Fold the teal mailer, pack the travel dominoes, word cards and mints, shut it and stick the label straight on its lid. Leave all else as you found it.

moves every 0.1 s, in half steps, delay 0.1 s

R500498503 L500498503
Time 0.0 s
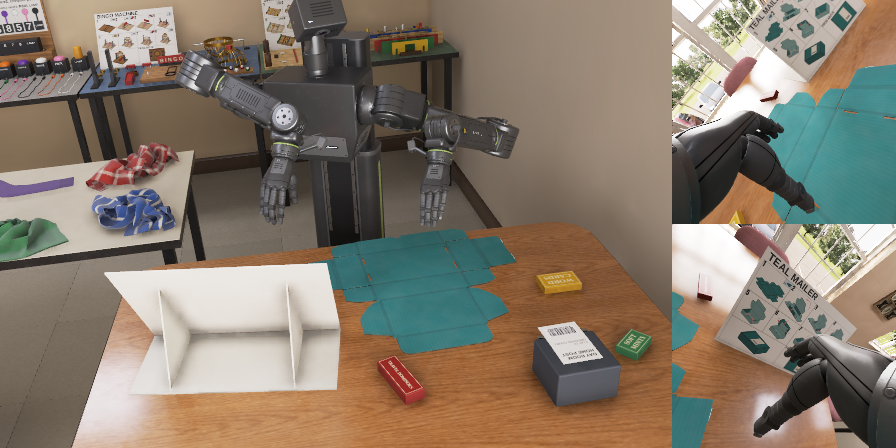C528 R460673594500600500466500406081t513490603i518589604m503590605r489590602l476588586e409610661 L543691613500600500534500594081t513510603i518411604m503410605r489410602l476412586e598676686

R500494503 L500494503
R500484503e502486499 L500482503e500484500
R498468504e502470499 L498466501e500466500
R497448502e500452500 L498448501e500450497
R497434502e501442502 L497434502e501442494
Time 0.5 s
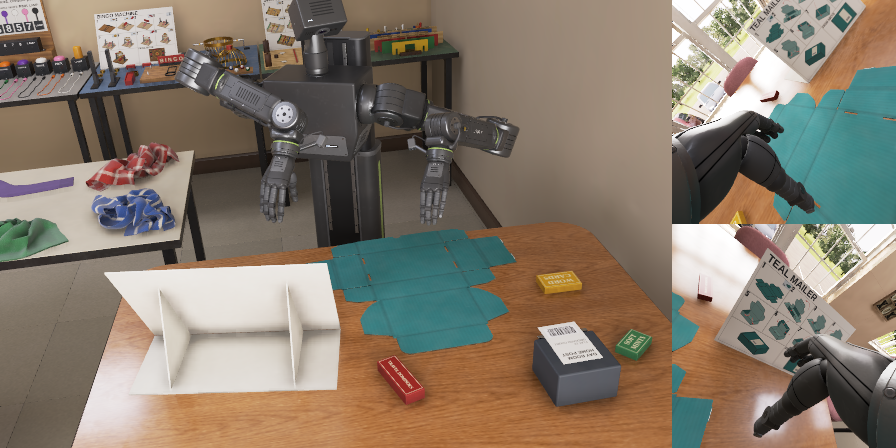C528 R460671594500600500466500406081t513490603i518589604m503590605r489590602l476588586e409608661 L543689613500600501534500594081t513510603i518411604m503410605r489410602l476412586e598675686

R498430501e501440502 L498430504e501440494
R500434503e503442500 L500434503e500440497
R500440503e502444499 L500440503e502442499
R500444503e502446499 L500444503e500444500
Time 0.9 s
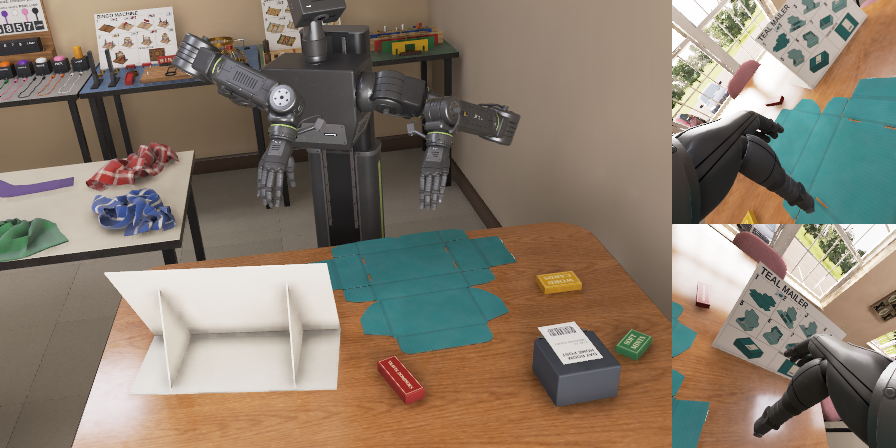C528 R460660594500600500466500406081t513490603i518589604m503590605r489590602l476588586e409596661 L543678614500600500534500594081t513510603i518411604m503410605r489410602l476412586e599663685

R500442503e502446499 L498442501e500444500
R498442504e502444499 L500442503e500442500
R498440504e502444499 L500440503e500442500
R497444502e502444499 L498444504e500442500
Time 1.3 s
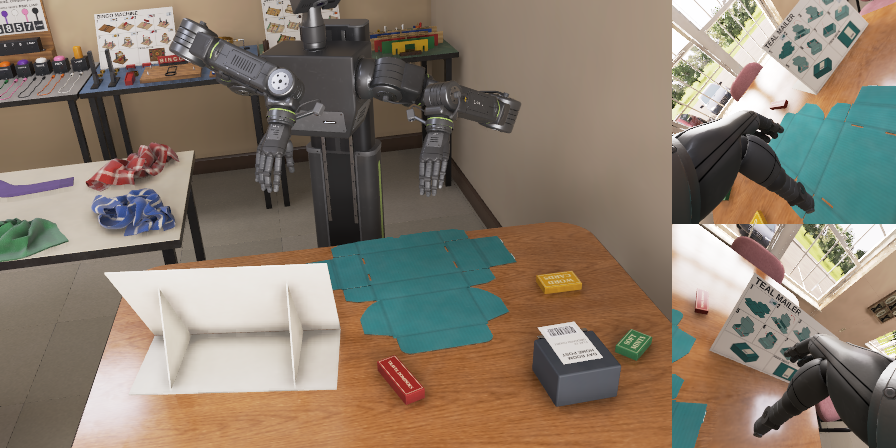C528 R460652594500600500466500406081t513490603i518589604m503590605r489590602l476588586e409590661 L543670613500600500534500594081t513510603i518411604m503410605r489410602l476412586e599657685

R498452501e502448496 L498452504e498446504
R498466501e502460496 L497466502e499458506
R500482503 L498482501
hold
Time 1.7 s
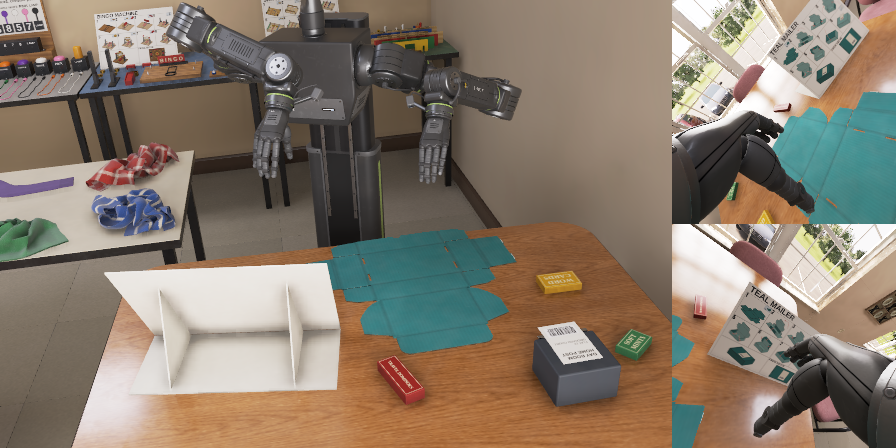C528 R460644594500600500466500406081t513490603i518589604m503590605r489590602l476588586e409581661 L543663614500600501534500594081t513510603i518411604m503410605r489410602l476412586e598648686

hold
hold
hold
B497502505
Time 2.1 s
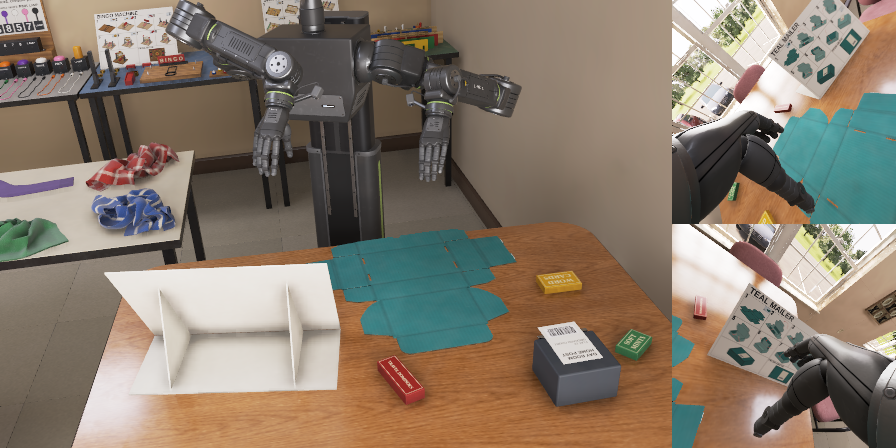C528 R460644594500600500466500406081t513490603i518589604m503590605r489590602l476588586e409580661 L543662613500600501534500594081t513510603i518411604m503410605r489410602l476412586e598647686

B490508517
B481516533
B472524548
B464529561
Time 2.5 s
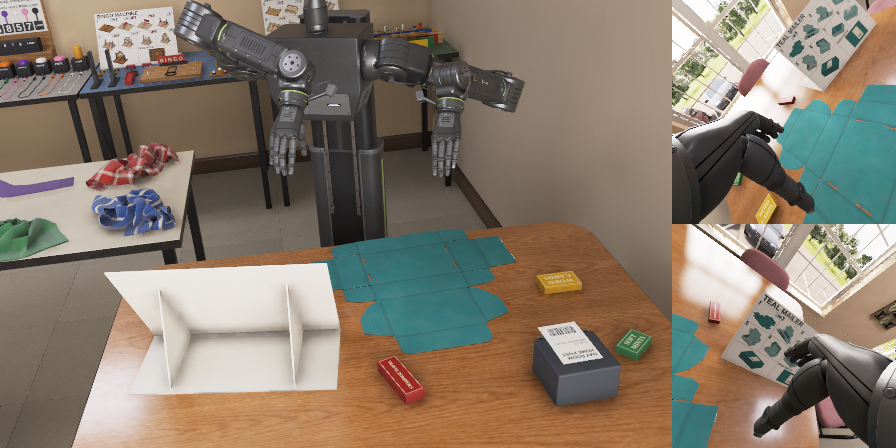C528 R473644595501600500472501404081t513490603i518589604m503590605r489590602l476588586e416580660 L554662620500600501528499596081t513510603i518411604m503410605r489410602l476412586e604647694

B458533569
L501498504 B455534573
B456534573
B460531568
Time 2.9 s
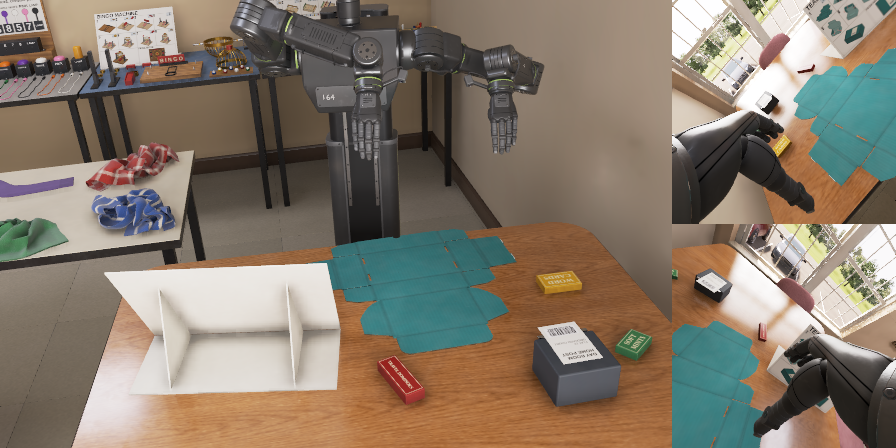C528 R518644609500600500491500400081t513490603i518589604m503590605r489590602l476588586e446580661 L593662649499600500509500600081t513510603i518411604m503410605r489410602l476412586e624647728

B466527558
B474521545
B483514529
hold
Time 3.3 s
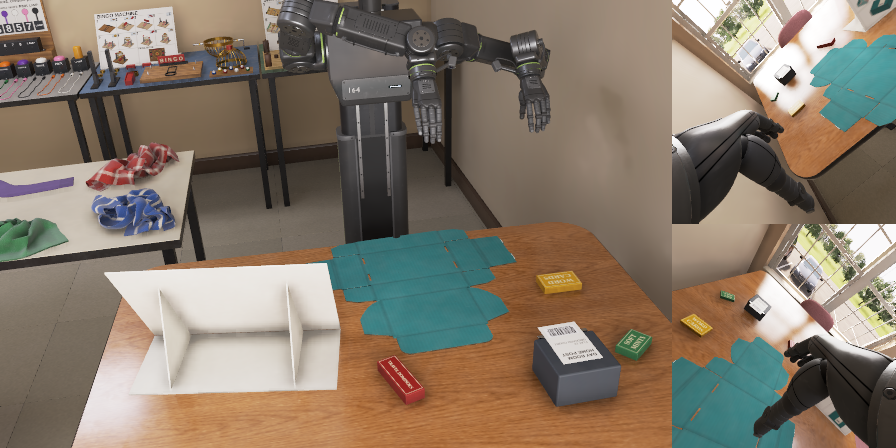C528 R549643625500600500507500400081t513490603i518589604m503590605r489590602l476588586e472580665 L617662676499600500493500600081t513510603i518411604m503410605r489410602l476412586e637647762

hold
hold
hold
hold
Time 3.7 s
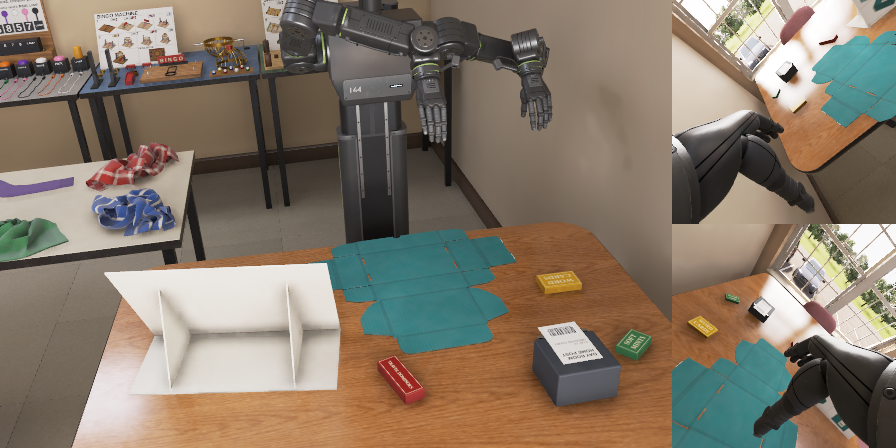C528 R549644625500600501508501400081t513490603i518589604m503590605r489590602l476588586e476580666 L617662677500600501493499600081t513510603i518411604m503410605r489410602l476412586e638647766

hold
hold
hold
hold
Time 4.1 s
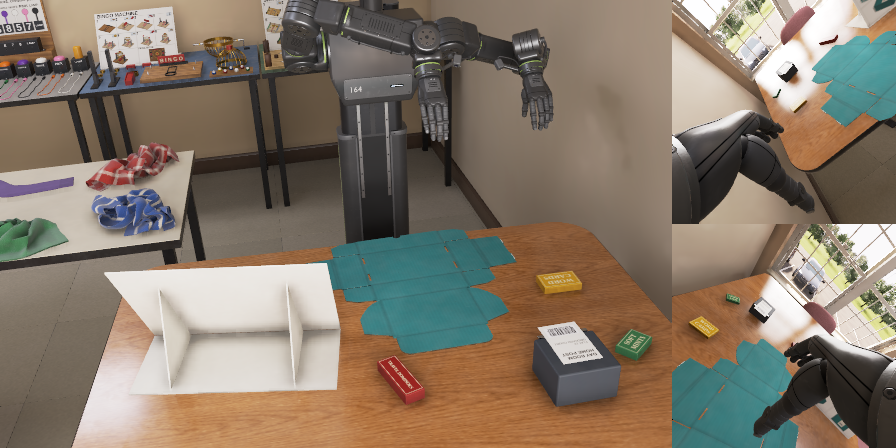C528 R550643626500600500508500400081t513490603i518589604m503590605r489590602l476588586e476580666 L618662678499600500492500600081t513510603i518411604m503410605r489410602l476412586e638647766

hold
L497502500500500503500
L495506494499498506500e500510493
L492514483498498511500e498520484
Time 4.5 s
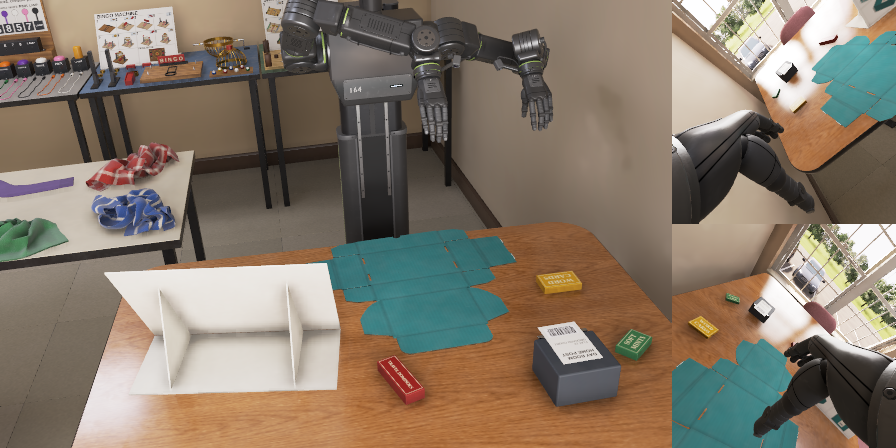C528 R550644626500600500508500400081t513490603i518589604m503590605r489590602l476588586e476580666 L617662677499600500493500600081t513510603i518411604m503410605r489410602l476412586e638647766

L487520472498496514500e497530472
L481526462499496518500e498536464
L474532452500496523500e496544455
L466538443499498526500e495546444
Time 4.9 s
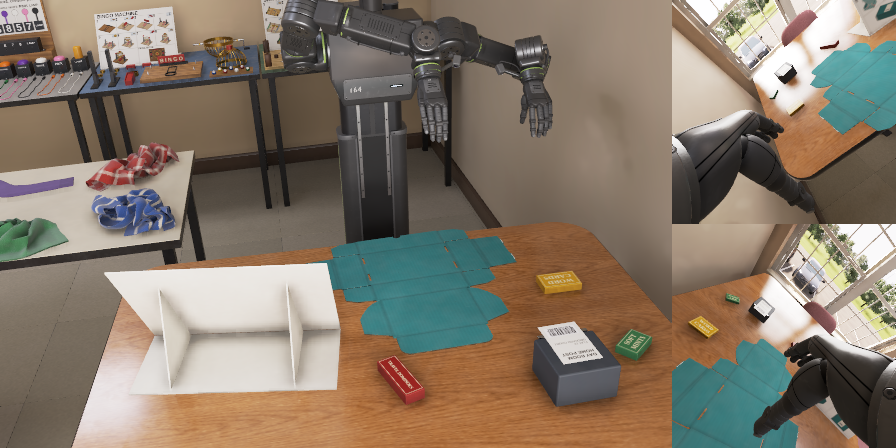C528 R550644626500600500508500400081t513490603i518589604m503590605r489590602l476588586e476580666 L615666672489599500490499600081t513510603i518411604m503410605r489410602l476412586e638652761

L456542433501500527500e492548433
L445544424501502527500e491548422
L434544417502504526500e489544410
L422544411504506525500e488538398
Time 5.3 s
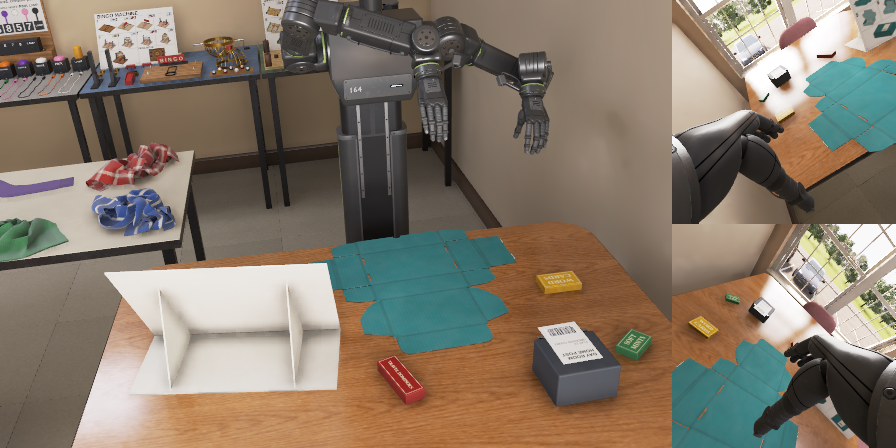C528 R550643626500600500508500400081t513490603i518589604m503590605r489590602l476588586e476580666 L608672662477597501491497600081t513510603i518411604m503410605r489410602l476412586e637657753

L413544408505508519500
L406542406505510514500e484520384
L401538407506512508500e484506379
L404536410507514500500e485492378
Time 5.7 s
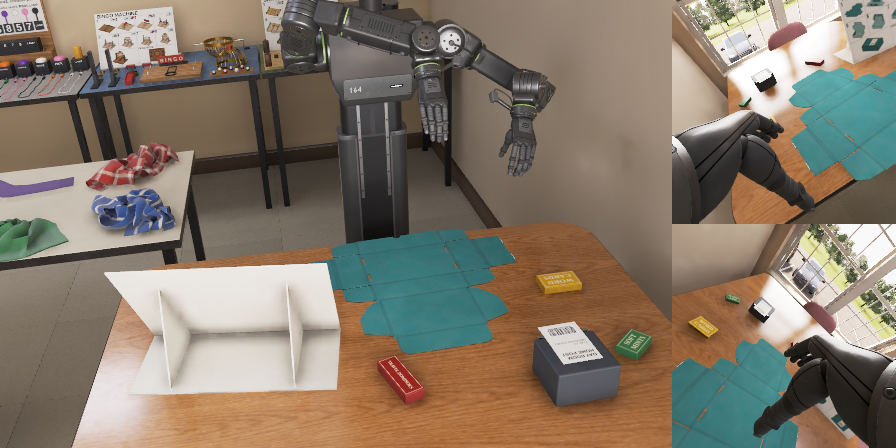C528 R550644626500600500508500400081t513490603i518589604m503590605r489590602l476588586e476580666 L595680648467594506496492600081t513510603i518411604m503410605r489410602l476412586e635663736

L411532417507514492500e486478380
L423530423505512486500e487466384
L437528427504510479500e489454393
L455524434503508475500e489444400
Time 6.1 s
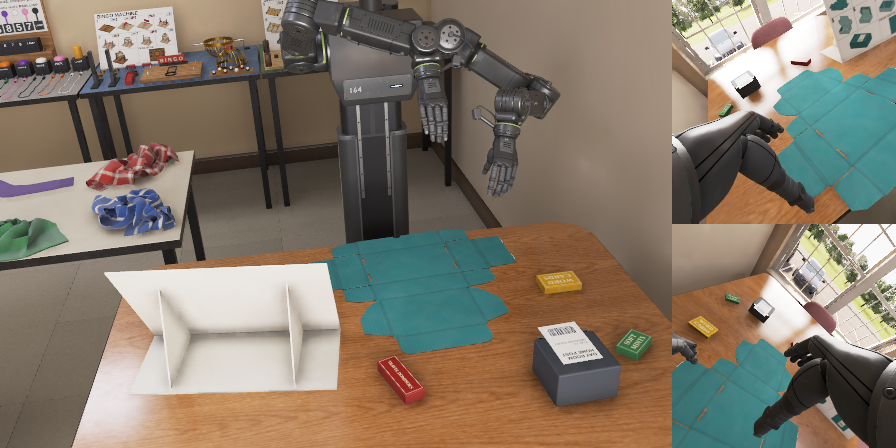C528 R550644625500600500508500400081t513490603i518589604m503590605r489590602l476588586e476580666 L581685635471595513503487599081t513510603i518411604m503410605r489410602l476412586e632660717

L471520439501506472500e489438410
L488516444499502468500e491434422
L504512449497500467500e492432433
L518506454496498468500e492440446
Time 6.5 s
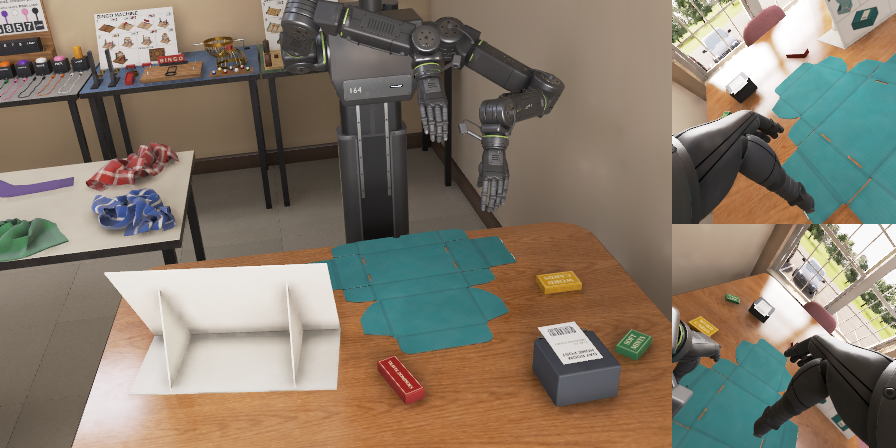C528 R550644626500600500508500400081t513490603i518589604m503590605r489590602l476588586e476580666 L577689624489598515504485599081t513510603i518411604m503410605r489410602l476412586e630649700

L525502461495498471500e493442455
L527498467496498475500e493452465
L523496475497498480500e495460474
L518494481496498485500e495472481
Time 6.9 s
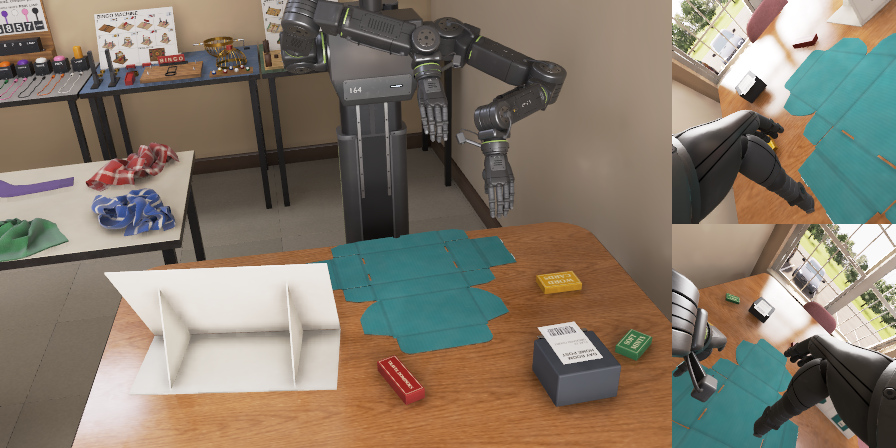C528 R550644626500600500508500400081t513490603i518589604m503590605r489590602l476588586e476580666 L582690618503599513501487599081t513510603i518411604m503410605r489410602l476412586e629641694

L512494489e496484488
L506496495e498492494
hold
hold
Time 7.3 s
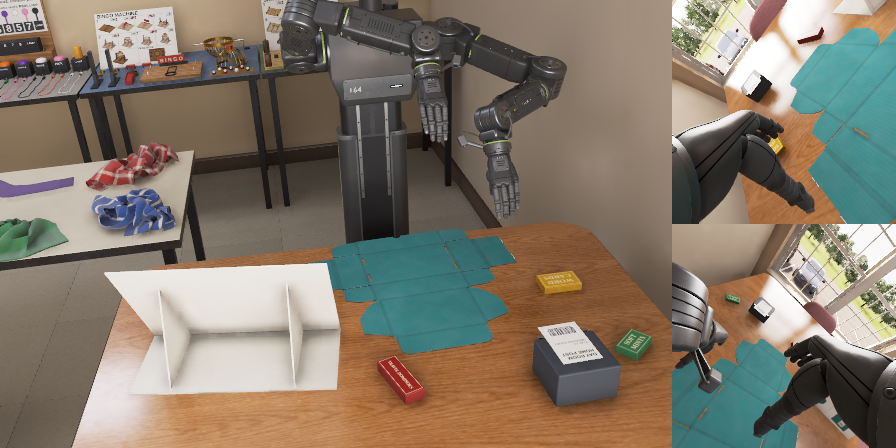C528 R550643626500600500508500400081t513490603i518589604m503590605r489590602l476588586e476580666 L584690616506599512500488599081t513510603i518411604m503410605r489410602l476412586e629638693

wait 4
L496496505
hold
hold
hold
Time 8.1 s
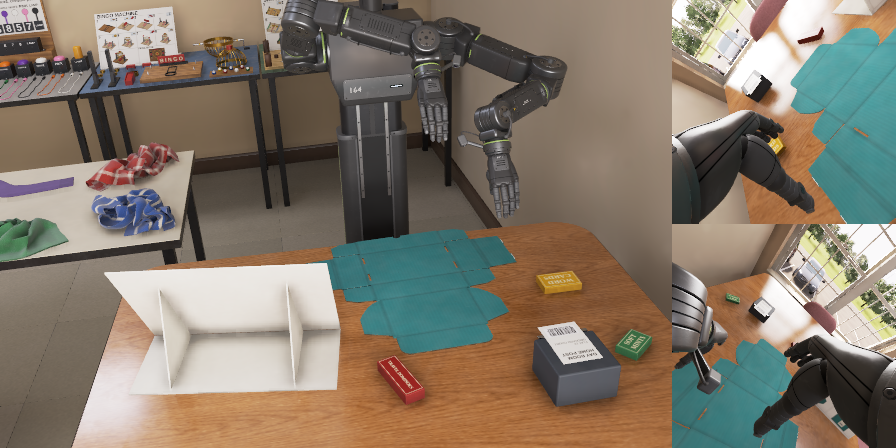C528 R550644626500600500508500400081t513490603i518589604m503590605r489590602l476588586e476580666 L584689616506599512500488599081t513510603i518411604m503410605r489410602l476412586e629638693

hold
R453508491
R407518480
R366526469
R349528467
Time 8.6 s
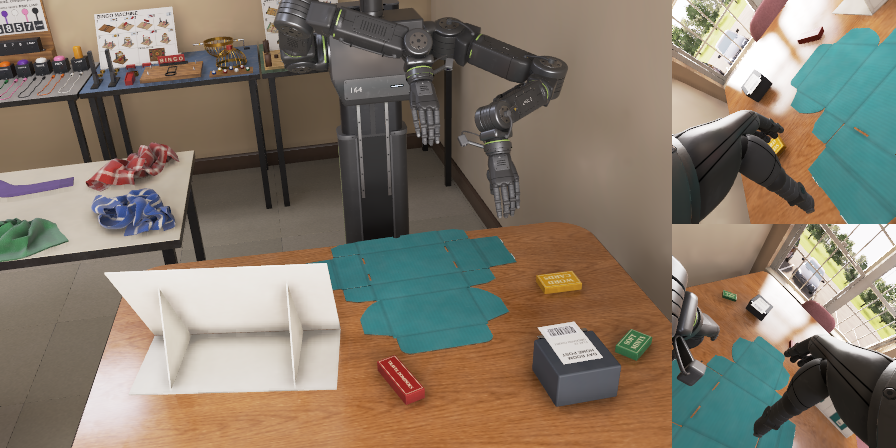C528 R543645624500600500508500400081t513490603i518589604m503590605r489590602l476588586e471580666 L584689616506599512500488599081t513510603i518411604m503410605r489410602l476412586e629638693

R346530466
R356530469e381516512
R396522479
R439512489
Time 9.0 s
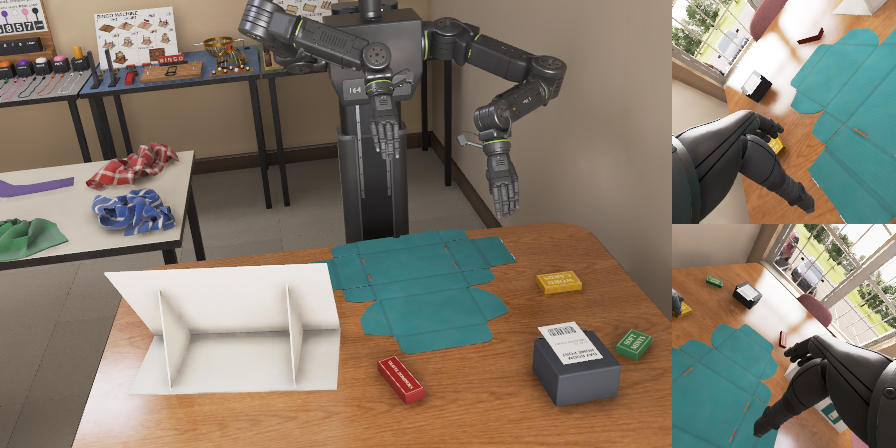C528 R519650618500600500508500400081t513490603i518589604m503590605r489590602l476588586e451582666 L583689616506599512500488599081t513510603i518411604m503410605r489410602l476412586e630638693

hold
hold
hold
hold
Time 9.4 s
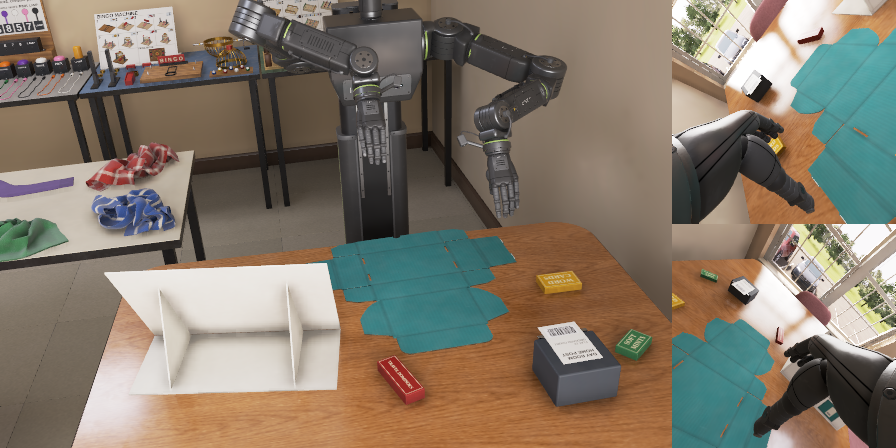C528 R515651617500600500508500400081t513490603i518589604m503590605r489590602l476588586e445583667 L584689616506599512500488599081t513510603i518411604m503410605r489410602l476412586e630638693

hold
hold
R496496505
hold
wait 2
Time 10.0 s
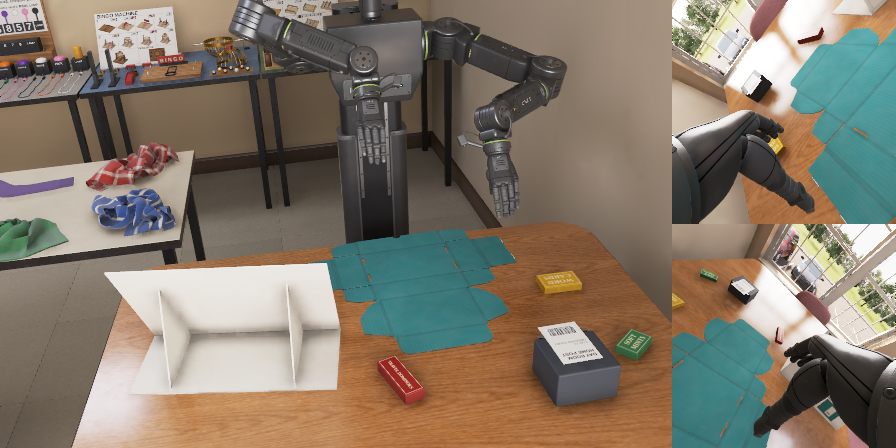C528 R514651618500600500508500400081t513490603i518589604m503590605r489590602l476588586e445582668 L583689616506599512500488599081t513510603i518411604m503410605r489410602l476412586e630638693

hold
R500500503502500499500
R507504510507502492500
R522510519514506479500
R542514536528512461500e494520492
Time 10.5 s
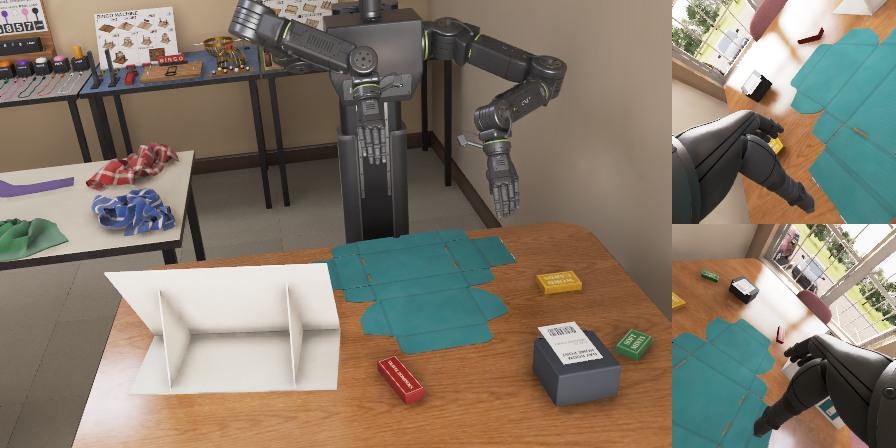C528 R516651619503600503507503400081t513490603i518589604m503590605r489590602l476588586e444583667 L584689616506599512500488599081t513510603i518411604m503410605r489410602l476412586e630638693

R563514550545520443500e492528489
R584504564560528424500e486538485
R603484570577540406500e479550483
R615456568593552391500e474562482
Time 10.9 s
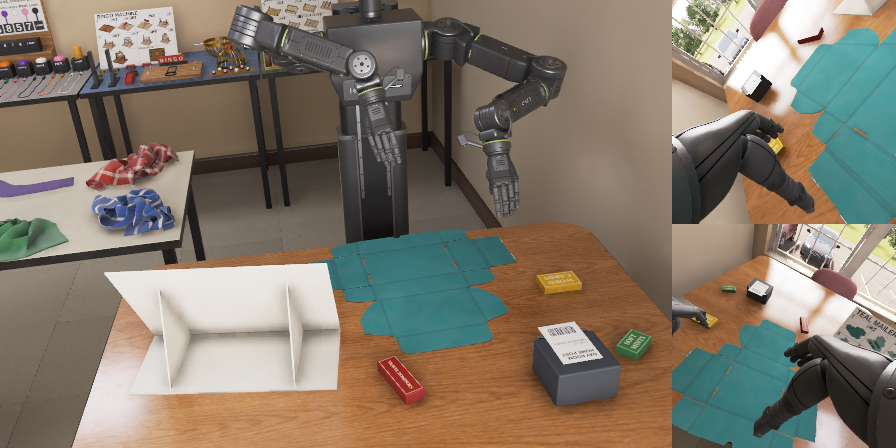C528 R526653626533592523500524403081t513490603i518589604m503590605r489590602l476588586e443586666 L584689616506599512500488599081t513510603i518411604m503410605r489410602l476412586e630638693

R616422553609564379500e468570484
R604386524622576370500e466578485
R577356482637588363500e462584489
R538342431650598361500e460588493
